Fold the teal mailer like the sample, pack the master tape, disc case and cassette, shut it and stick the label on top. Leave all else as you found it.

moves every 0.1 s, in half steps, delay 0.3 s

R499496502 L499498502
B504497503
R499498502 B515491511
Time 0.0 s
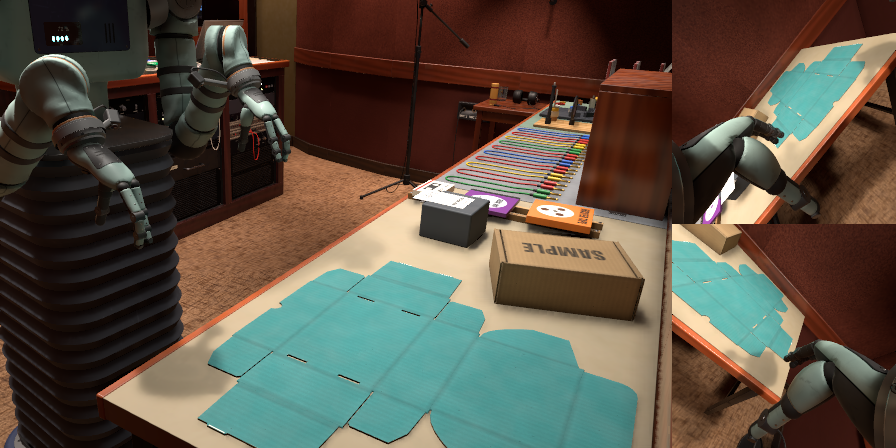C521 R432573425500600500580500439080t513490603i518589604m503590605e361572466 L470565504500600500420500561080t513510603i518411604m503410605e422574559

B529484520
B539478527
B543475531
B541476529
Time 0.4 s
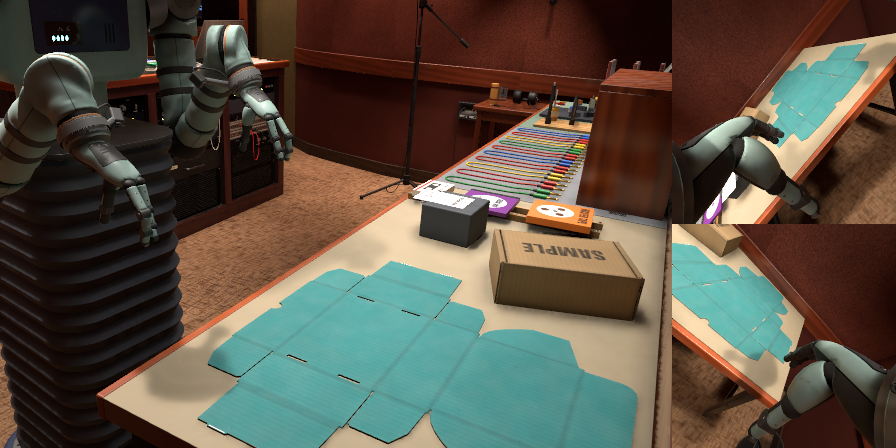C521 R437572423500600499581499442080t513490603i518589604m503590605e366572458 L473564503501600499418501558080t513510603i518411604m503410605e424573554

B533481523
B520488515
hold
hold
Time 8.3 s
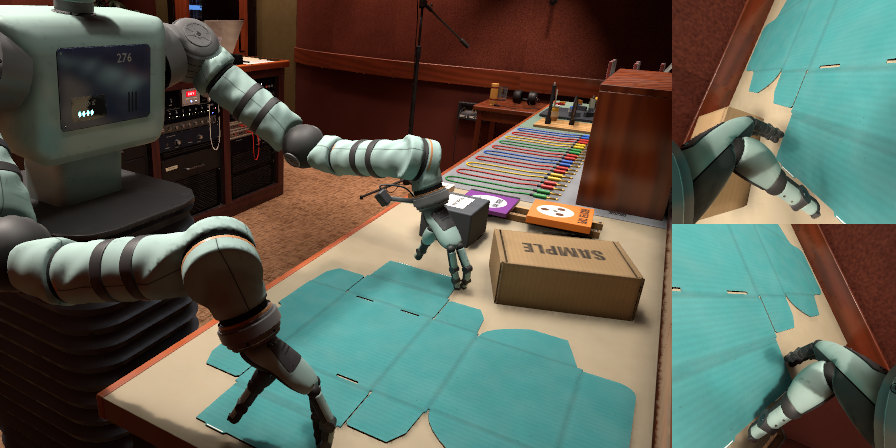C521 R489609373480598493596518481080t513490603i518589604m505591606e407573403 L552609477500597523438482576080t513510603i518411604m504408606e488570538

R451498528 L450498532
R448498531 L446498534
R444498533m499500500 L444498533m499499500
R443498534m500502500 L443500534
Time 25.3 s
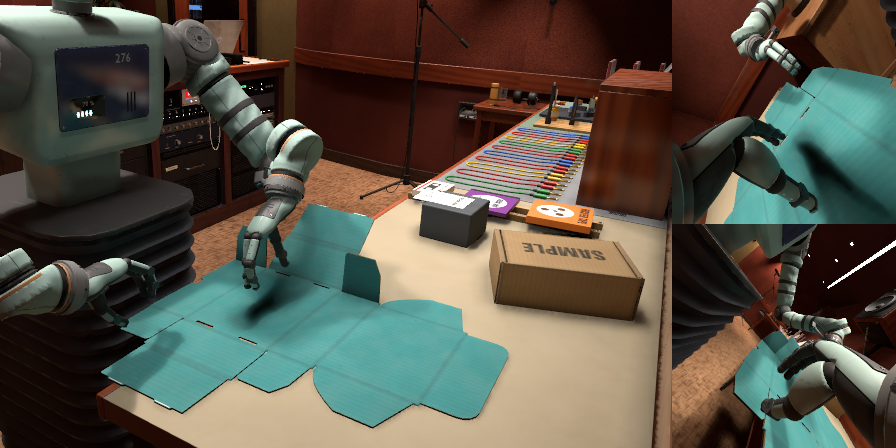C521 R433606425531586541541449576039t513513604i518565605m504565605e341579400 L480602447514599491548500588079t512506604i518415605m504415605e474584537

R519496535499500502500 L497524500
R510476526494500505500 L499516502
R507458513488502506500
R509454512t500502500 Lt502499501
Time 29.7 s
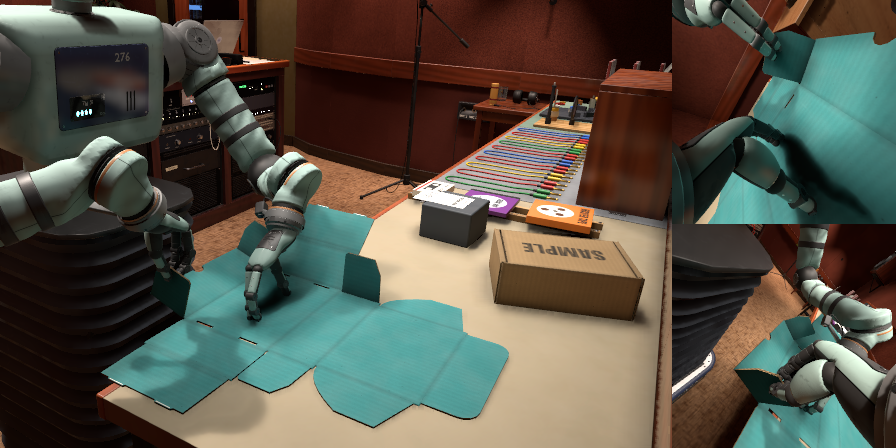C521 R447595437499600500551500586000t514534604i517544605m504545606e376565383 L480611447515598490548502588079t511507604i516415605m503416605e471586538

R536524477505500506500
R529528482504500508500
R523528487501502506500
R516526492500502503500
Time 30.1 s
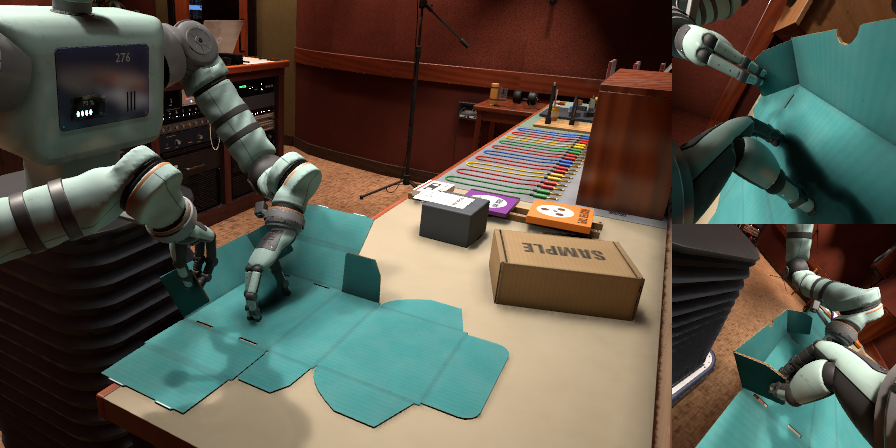C521 R456597431494600504550500586000t514534604i517544605m504544606e383566385 L480611447515598490548502588079t510507604i516415605m503416605e471587538

R506516495500500503500
R501508498t499512496
hold
hold
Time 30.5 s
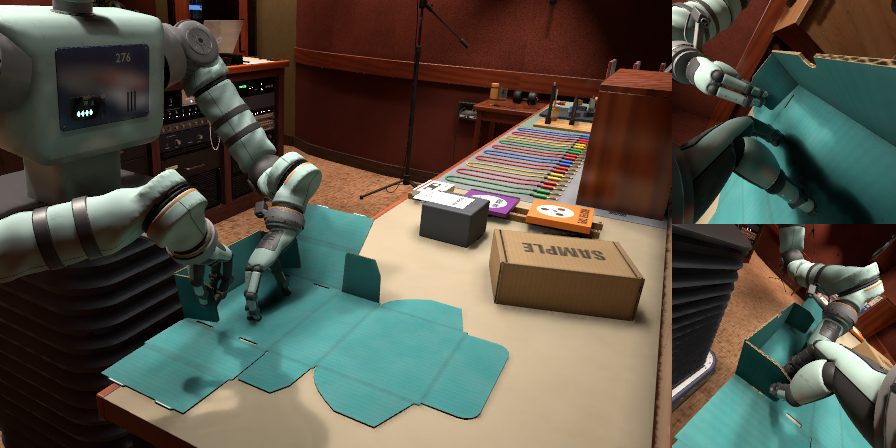C521 R460602429489599506551500586000t513534604i517544605m504544605e386567386 L480611447515598490548502588079t510507604i516415605m503416605e471587538

R489488507498500496500t500509497i500494498m500496498 Lt502496501i502503500m500503500
R479474514496500492500t500503499i500498499m500498499 Lt502486503i501509502m501506501
R470472520495500491500t500499500i500501500m500501500 Lt503473503i501517503m501510501
R464474520495500494500t500499500i500501500 Lt503462501i501525502m501513500
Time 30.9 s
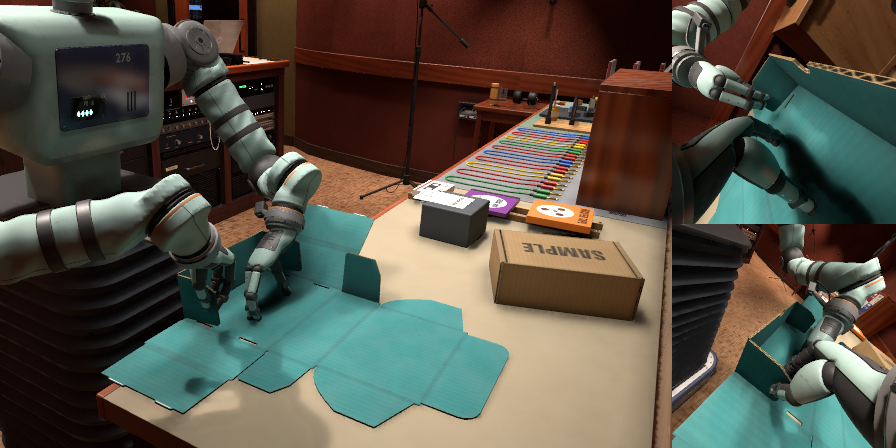C521 R460602429489599506551500586000t513533604i517544605m504544605e386566386 L480611447515598490548502588079t510507604i516415605m503416605e471587538

R464480520495500494500t500499500i500502500m500502500
R468488521496500492500t500498500i500502500m500503500e473506499 Lt505468497i501522500m500507499
R476492514t500494500i500506500m500507500e480508503 Lt506474496i501519499m500505500
R485494509t499489500i500511500m500512500 L503518502t506478495i501518499m500504500
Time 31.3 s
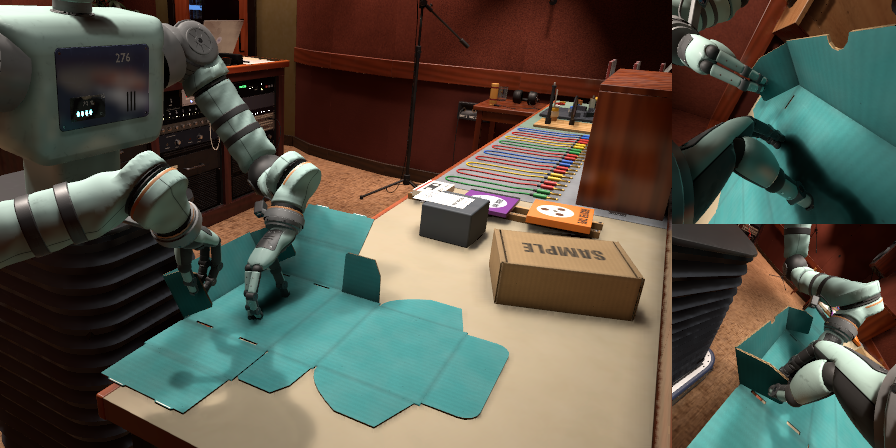C521 R455596432495600502551500586001t513531605i517546605m504545606e381565384 L480611447515598490548501588066t509500606i516419606m504424605e471586538

R495482504t499485500i500516500m500515500 L502502507503492502500t505485494i501518497m500504499
R500464500t500488500i501514500m499513500 L500486510503482502500t502504500i501511499m500499500
R508448493504498498500t500492500 L493482512502464504500t500525503i502497499m500496501
R515446484508498493500 L485484516502450507500t499530503i501484500m500491501
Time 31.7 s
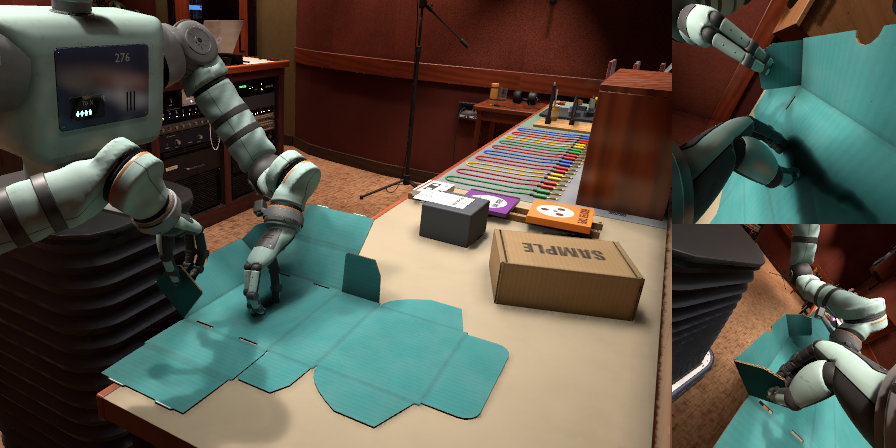C521 R449594435499600501551500586018t513524605i517554605m504555605e377565383 L480610446514598490547502588025t512469603i516429607m504433605e471587538

R509468485505500494500 L486492512501466506500i501486500m500492500e474516505
R502490494502500497500 Li500492500
hold
hold
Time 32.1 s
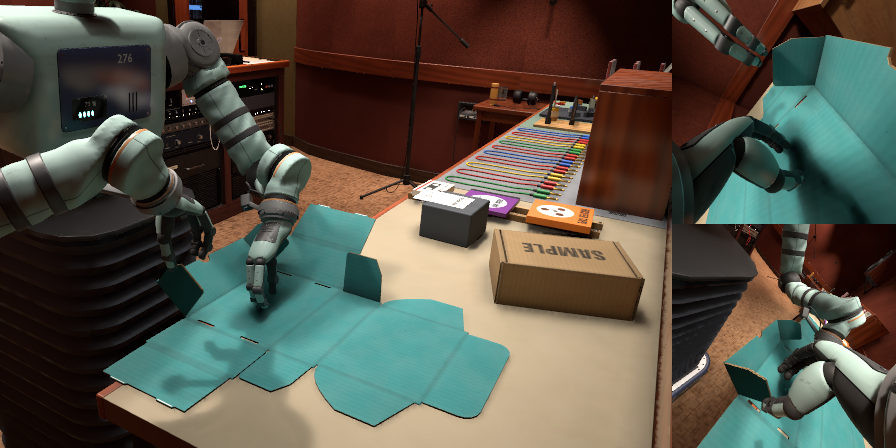C521 R452584432502600504550496586039t513514605i518565605m503565605e377560380 L478608449512599495521502598049t513490605i518429605m504427605e467590540

R527498468511500489500 L494496508499474504500
R553500435523500480500 L486494515499450507500
R559506424527500475500 L482494517501442508500e474516508
R560512422525500474500 L482496517500440510500e488508509
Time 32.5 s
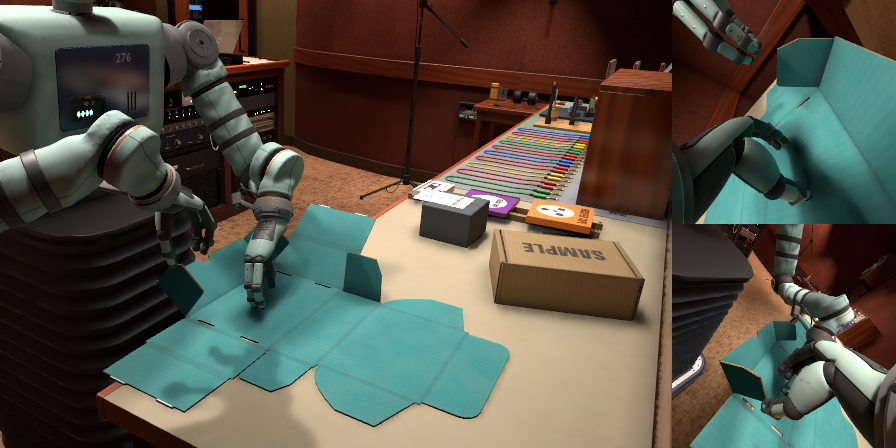C521 R453584431503600506550493586039t513513605i518565605m503565605e377561381 L478608449511599495517503599060t512497604i518424606m504424605e465591541

R560524422520500480500 L485496516500440510500e488506503
R558536428517500488500 L486498515500444510500e491504498
R556546437513500493500 L487502513499454507500e497500498
R551552444508500496500 L490510510501466506500e490504497
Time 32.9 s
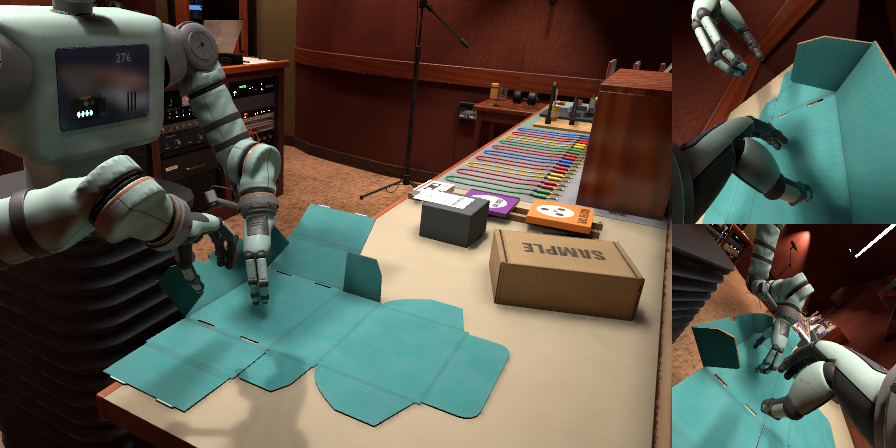C521 R467586414520594526546467583039t513513605i518566605m503565605e380568385 L474607452506600499472502596060t512497604i518424606m504424605e460594542

R541554453504500498500 L494516508500480503500
R530552468503502500500 L496520505
R517540485 L498512503495500494500
R504530498 L495504504489502484500
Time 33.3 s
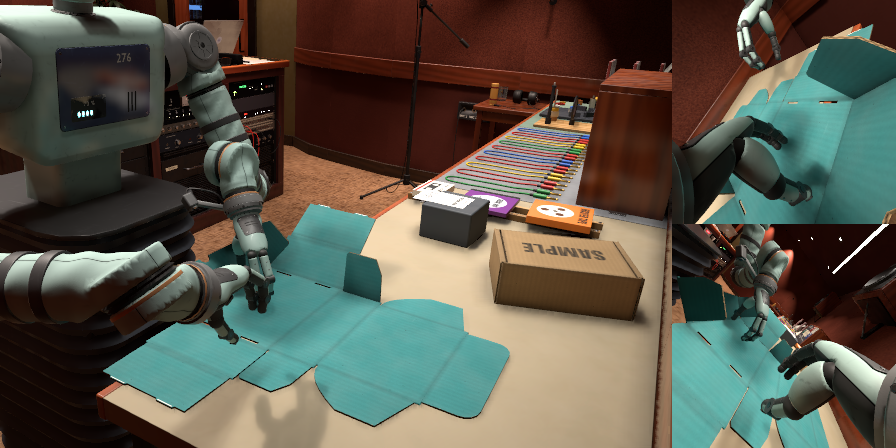C521 R479597401524590536544457579039t513513605i518566605m503565605e394568390 L472609454500600500444500583060t512497604i518424606m504424605e458595542

R500524503 L494504505489502481500i500499500
R502518504 L495504506489500481500
R506508512 L498504503494500488500t501501501
R511500521 Lm499500501
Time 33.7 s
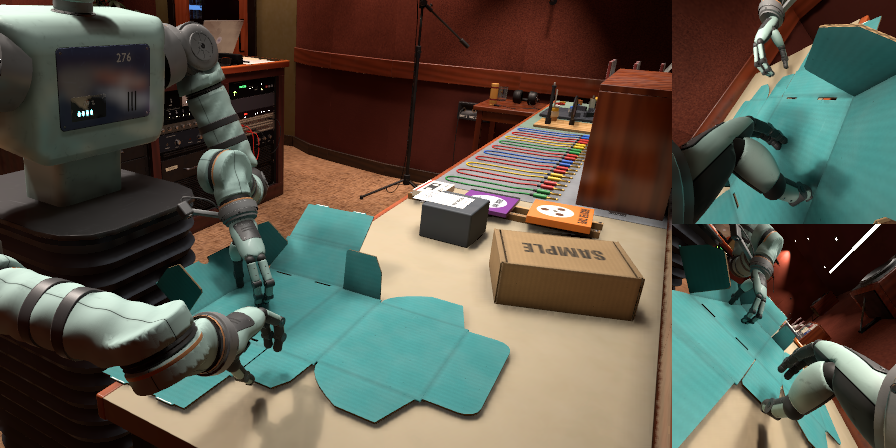C521 R482606398524590537544456578039t513513605i518566605m503565605e399569393 L471610454508600495443509582061t512497604i518424606m504424605e457595546

R515498527 L500504503498502499500t501501500
R515496529498500499500 L500506503499502502500
R512488524499500494500 L504508501505500509500t502502500
R509480515501500493500 L506510499509500517500t502502500
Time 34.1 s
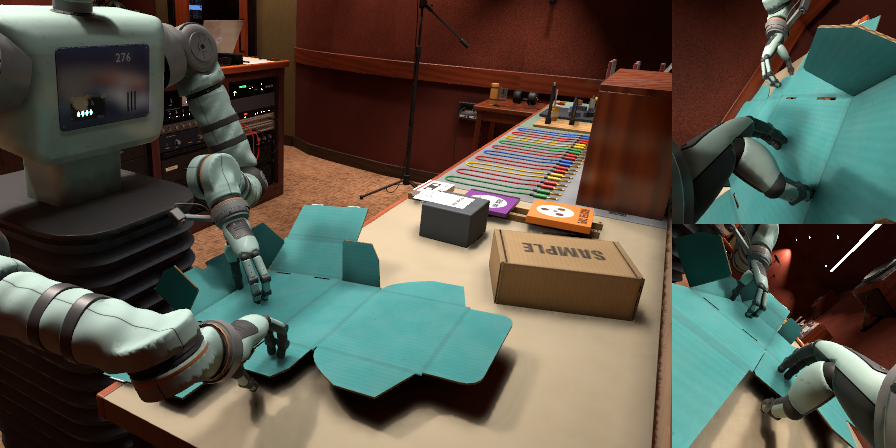C521 R483608400524590536544456578039t513513605i518566605m503565605e400570394 L471610455515599492444515581061t512497605i518423606m504424605e457595547

R509470515502498494500 L506514499511500519500
R509464517504498495500t501503500 L504516501509500515500
R513466525t501504500 Lm500498501
R518472532 L499516504502500504500t503501500
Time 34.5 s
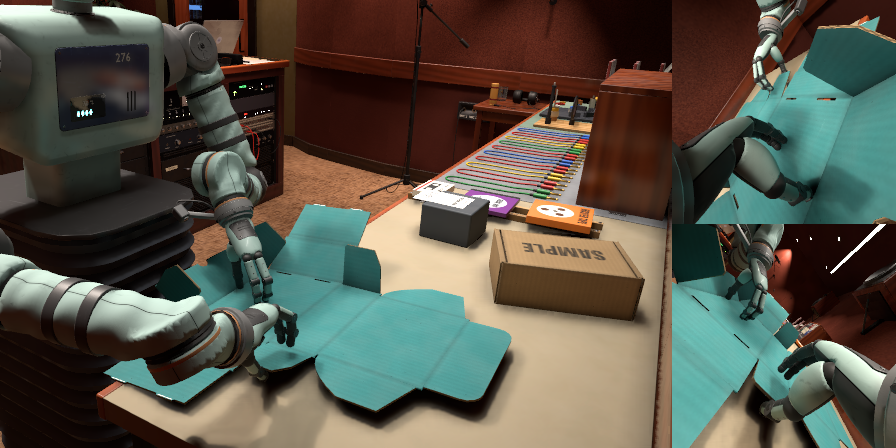C521 R486605404528589536543455578042t512511605i518566605m503565605e400571395 L471610454506600496443507582061t512498605i518423606m503424605e457595544

R523474538496502502500 L499516504502500501500
R524478544492502504500t501503499 Lt503501500m501498501
R526488548491500505500 Li500501500
R529498550489500507500 Lm501497501
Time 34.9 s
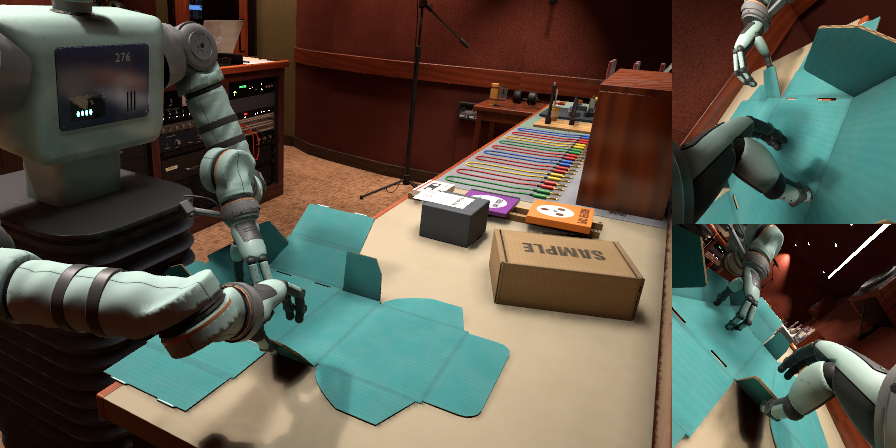C521 R489599410529588537542454578040t513512605i518566605m503565605e401570396 L471611454501600499443501582061t512498604i518423605m503424605e457595542

R529512550487502507500 Lt504501500
R528524549485502509500t500502500
R524536541485500509500 Lm500497502
R518542532487500507500
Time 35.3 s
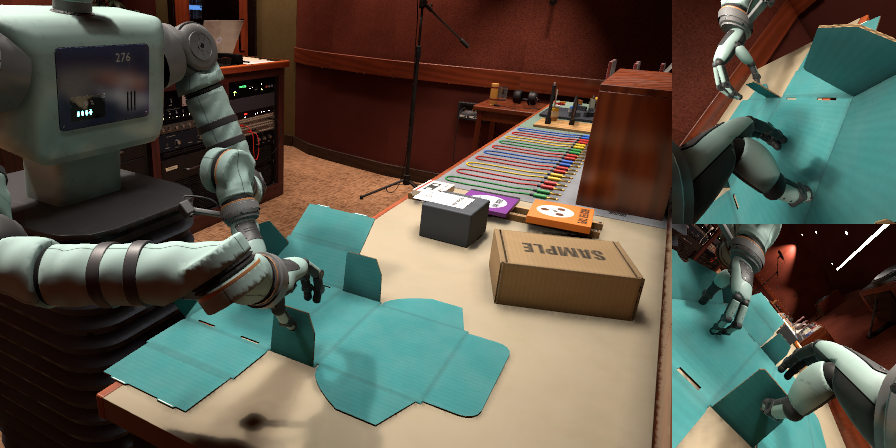C521 R495598420524592530544462581039t513514604i518566605m503565605e406570399 L472611454501600500443501582062t512498604i518423605m504424605e457595542

R509526517489502504500 Lm500497502
Rt500501501
R500500500500500500500
Rt500500501
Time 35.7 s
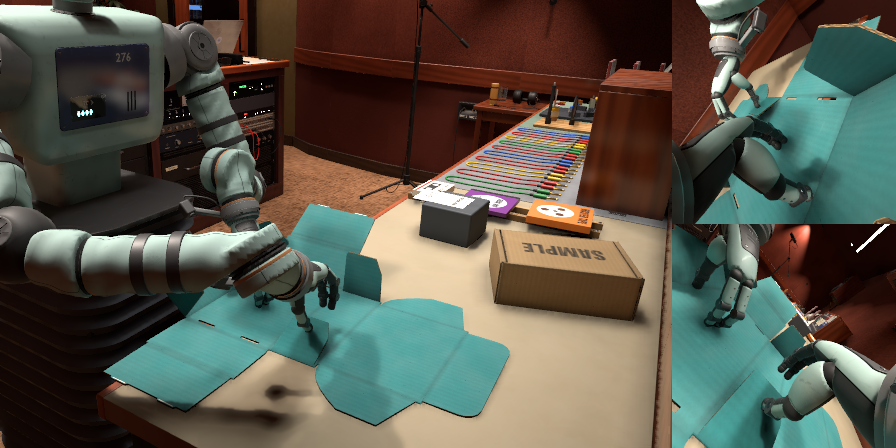C521 R500606428519596520547474584038t513515604i518566605m503565605e411570403 L472611454501600499443501582061t512498604i518424605m504424605e457595542

Rt500499500 Lt504501501
Lm499496501
Rt499498500
Rt499498500
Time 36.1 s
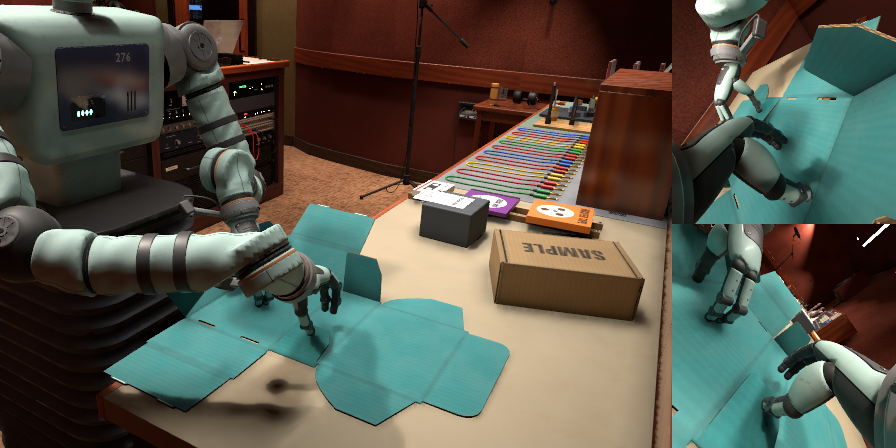C521 R500607428519596519547475584038t513515605i518566605m503565605e411570403 L472611454501600499443501582061t513498604i518424605m504424605e457595542

R501500498t499498500
Rt499498500
R500500500
hold
hold
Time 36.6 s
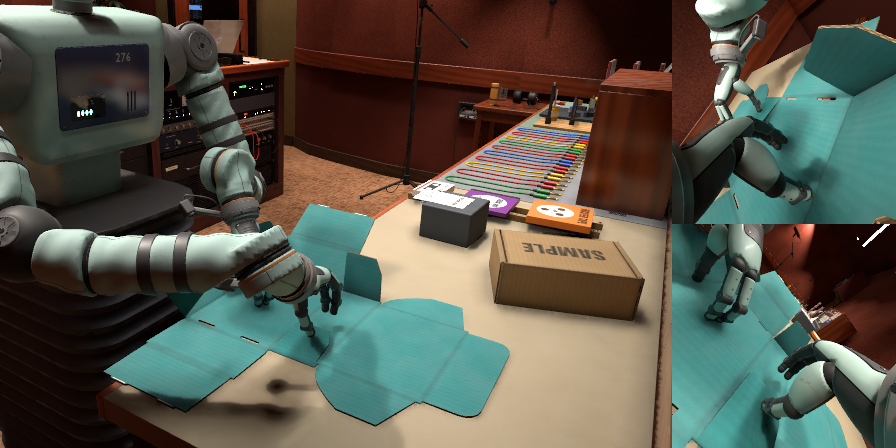C521 R500607428518596519547475584039t513514605i518566605m503565605e411570403 L472611454501600500443501582061t512497605i518424605m503424605e457595542

R496482492t500505500i500495500m500495500 Lt504502500m499495501
R491464483
R484462475496500502500t500505500i500495500m500495500
R482468471491502505500t500505500i500495500m500495500 Lt504502499
